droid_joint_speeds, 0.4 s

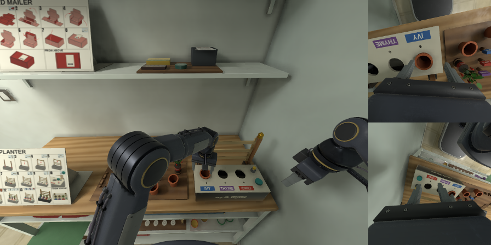R joints 13 -21 -3 105 -14 84 -42, 274 -359 332, 15 7 -99, -43 90 0, 41. L joints -53 49 -18 81 -2 64 26, 426 -99 158, -1 1 -100, 26 97 1, 77. Torso joints 551. Base. Camera 59 -3 721, 81 -1 -59, -1 -100 0

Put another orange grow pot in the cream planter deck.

[0.00, 0.00, 0.00, 0.00, 0.00, 0.00, 0.00, 0.62, 0.15, -0.45, -0.16, 0.68, -0.09, -0.33, -0.33, 0.30, 0.000, 0.000, 0.000, 0.000]
